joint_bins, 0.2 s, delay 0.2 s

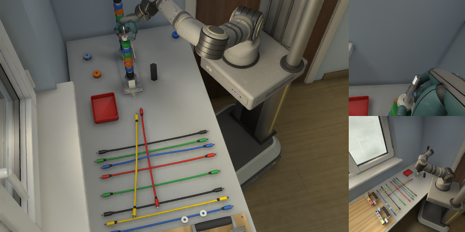R joints -25 68 -95 127 113 68 -41, 394 -291 275, 39 20 -90, 44 -90 0, 10, tips 14 23 91, 15 54 92, 5 37 56. Torso joints 576. Base. Camera 915 683 1344, -35 -45 -82, -79 61 0

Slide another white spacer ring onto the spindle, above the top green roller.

128 128 129 128 129 128 128 41 128 126 128 128 129 128 128 128 128 128 128 128 128
